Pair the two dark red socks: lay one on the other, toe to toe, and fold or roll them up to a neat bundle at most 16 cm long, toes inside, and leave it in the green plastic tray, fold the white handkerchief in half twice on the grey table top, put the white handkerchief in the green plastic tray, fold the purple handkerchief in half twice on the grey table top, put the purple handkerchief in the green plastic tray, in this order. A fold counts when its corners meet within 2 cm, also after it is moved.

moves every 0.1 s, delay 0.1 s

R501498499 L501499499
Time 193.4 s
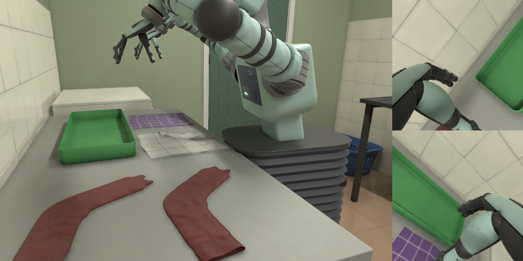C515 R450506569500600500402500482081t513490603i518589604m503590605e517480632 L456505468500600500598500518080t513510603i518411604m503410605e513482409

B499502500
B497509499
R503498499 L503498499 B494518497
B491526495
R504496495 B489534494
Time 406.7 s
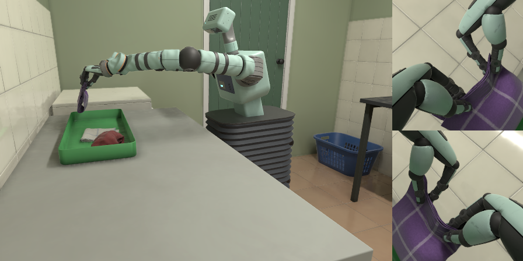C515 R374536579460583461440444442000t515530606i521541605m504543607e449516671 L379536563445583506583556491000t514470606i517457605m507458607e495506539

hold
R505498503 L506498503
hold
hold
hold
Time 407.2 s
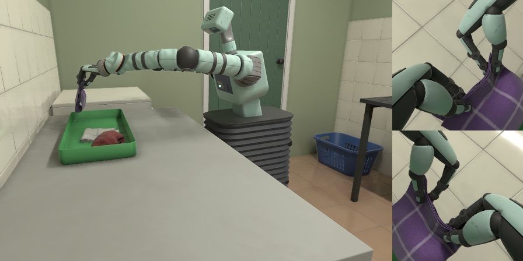C515 R373535578460583461440444443000t515530606i521541605m504543607e447517669 L378535562444583505582556491000t514470606i517457605m507458607e493506537

hold
hold
L504497501
hold
hold
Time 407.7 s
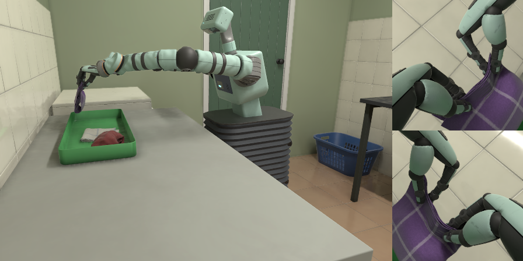C515 R372535578460583461440444442000t515530606i521541605m504543607e447517669 L378535561444583506582556491000t514470606i517457605m507458607e493506537

hold
R501506500 L501507500500500501500
R499515500499500501500 L500516500
R497526499498500502500 L498527499500500502500
R496535499498500502500 L496535499500500503500
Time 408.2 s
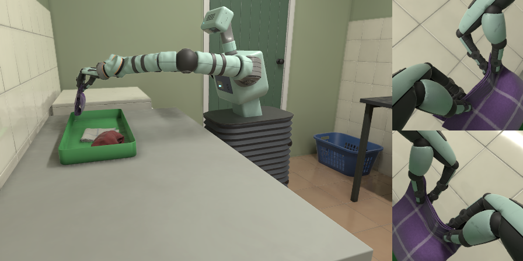C515 R371539578459583461440444443000t515530606i521541605m504543607e447519668 L377539561444583506582557491000t514470606i517457605m507458607e492509538

R497539500 L497539499
R500539501499500501500 L502539501501500501500
R511533504501500500500 L512534504500500500500
R522527507502500498500 L522528507499500497500
R527523509503500497500 L527523509500500496500
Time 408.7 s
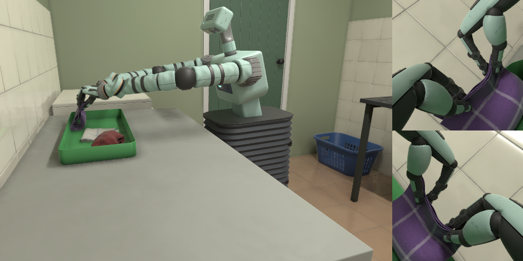C515 R370560578458581460441442444000t515530606i521541605m504543607e448533667 L376560561442581506581558492000t514470606i517457605m507458607e492527537

R528522510504500497500 L528522510500500495500
R528521509504500496500 L528521510499501495500
R527520509503500496500 L527520509499501495500
R525515509503500496500e502507513 L526516509500500495500e508505491
R524510508503499497500e501503511 L524511508500500495500e506502492
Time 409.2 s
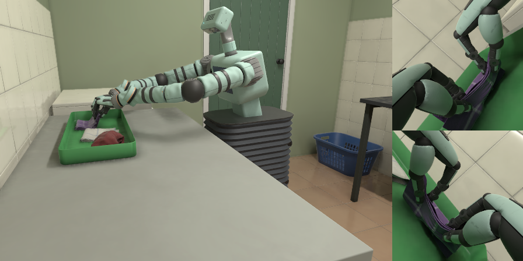C515 R385572582463586465438449441000t515530606i521541605m504543607e450544678 L391572566449586505585551491000t514470606i517457605m507458607e499536528

R521507507503499497500 L521507507500500496500e505501493
R518506506503500497500 L518506506499500496500e504502495
R510503504 L511503504e501501498
hold
hold
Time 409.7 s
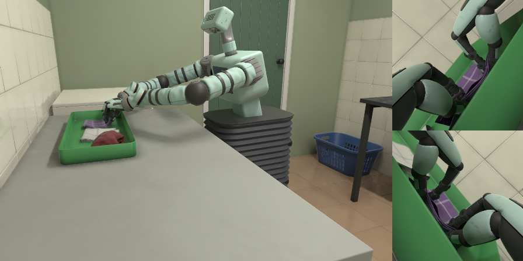C515 R394577586467589468436454439000t515529606i521541605m504543607e450546684 L400577569454589504588546491000t514470606i517457605m507458607e502538524

hold
Rt500524491 Lm497509495
Rt499515494i496494497m499499497 Lt500486495i500504498m496503497
Rt498499498i497509501m499511500 Lt499502498i501490500m498491499
Rt498487499i498521502m499522501 Lt499513499i500482501m499478501
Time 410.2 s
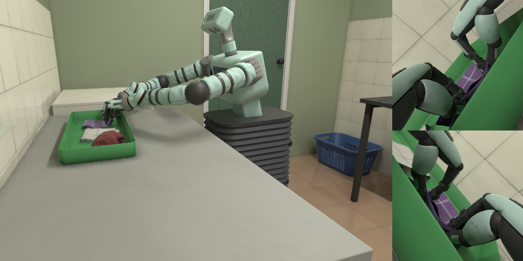C515 R394577586467589468436455438000t514529606i521541605m504543606e450546684 L400577569455589504588546491000t514470606i517457605m504458607e502538524

Rt499486499i500519500m500518500 Lt498516499i500484500m500482500
Rt500487499i499517498 Lt499513500i500487500m500488499
Rt500494499i499508498 Li500494499m500495498
Rt500496500 Lt500504500m500498499
Lt500504500
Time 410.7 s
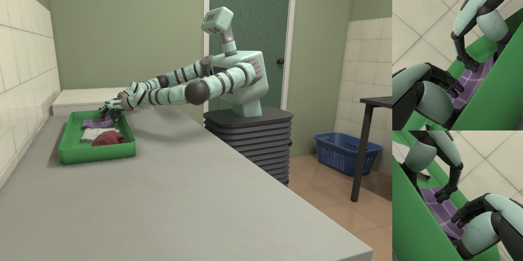C515 R394577586467589469436455438034t513516604i518563605m503563606e450546684 L400577569455589504589546490032t513483604i518437606m503438605e502537524

hold
R502498501 L502498501
R507496502502500498500 L506496502500500497500t500504500
R511492503505500495500t501498500 L511492504500500493500
R512483503506500494500t501500500 L512483504499500492500t500501500
R511474503506500494500t500501500 L510474503499500492500t500499500
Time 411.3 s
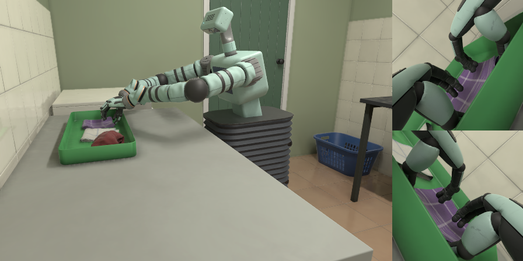C515 R397575587472592473434461436037t513514604i518563605m503563606e449544684 L403575570461592504591539490037t512487604i518437605m503437605e502535523

R509467503506500494500 L508467504499500492500
R507463503505500495500 L507463503499500492500t500498500
R506463501505500495500 L506462502499500492500
R505465501505500495500 L505465502499500493500e496471506
R504472501504500496500 L504472502500500495500
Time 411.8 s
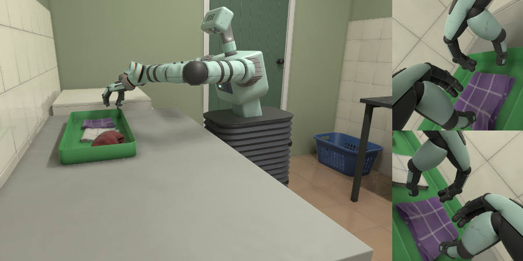C515 R401557588481597482430474433036t513515604i518563605m503563606e446530683 L407557571475597502596526490035t513485604i518437605m503437605e501519523

R503480501502500497500 L503480501500500496500
R502489501501500498500 L502489501
hold
hold
hold
R507496504t500497500i500503500m500503500e500496504 L508496500t500503500i500497500m500496500
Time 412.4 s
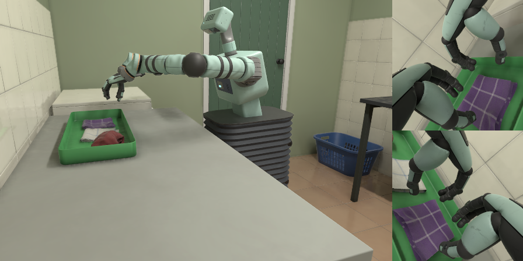C515 R402551588485598485429479432036t513515604i518563605m503563606e446524682 L408551572479598502597521490035t513485604i518437605m503437605e500512524

R513493509500500501500t500492500i500508500m500508500 L516493500t500509500i500491500m500491500
R520489515t500488500i500512500m500512500 L525489500500500501500t500512500i500488500m500488500
R526486519499500501500i500509500 L532486501i500491500
R530484523 L538484501500500501500
R531483525 L540483500500500501500
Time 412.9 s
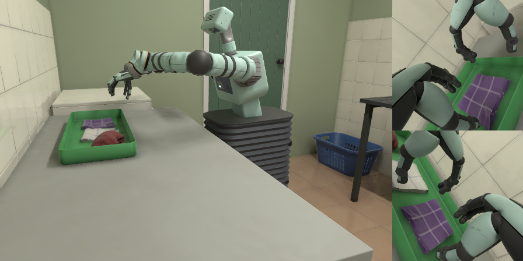C515 R410547594484597485430477433056t513505605i518574605m503574606e446520690 L418547572478597502597522490056t513495604i518426605m503426605e506509518

R530483524500500500500 L538483500
R528485521499500500500 L535485500500500500500
R522488516 L527488500500500500500
R515492511500500500500 L518492500
R507495506 L510495500
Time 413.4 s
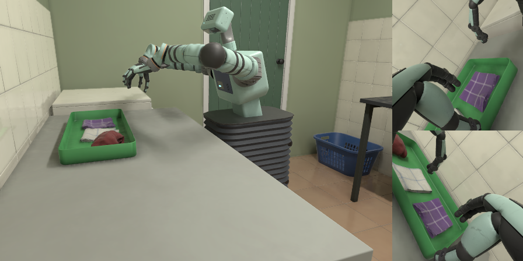C515 R425539606483597483430476433060t513503604i518575605m503576606e449515703 L436539572476597502596524490059t513497604i518425605m503424605e517503510

hold
hold
hold
L501498500500500501500
hold
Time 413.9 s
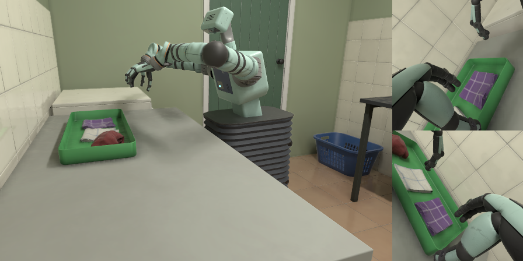C515 R426538607483597483430476433060t513503604i518575605m503576606e450514704 L438538572476597502597524490059t513497604i518425605m503424605e518502510

hold
hold
hold
L501499501
hold
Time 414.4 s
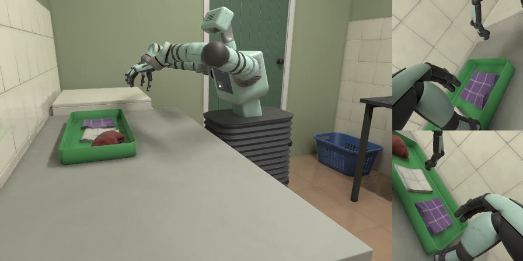C515 R426538607483597483430476433060t513503604i518575605m503576606e450514704 L438538572476597502596525490059t513497604i518425605m503424605e518502509

hold
hold
hold
hold
hold
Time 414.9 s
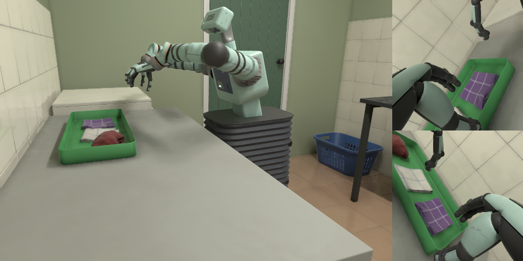C515 R426538607483597483430476433060t513503604i518575605m503576606e450514704 L438538572476597502596525490059t513497604i518425605m503424605e518502510

done
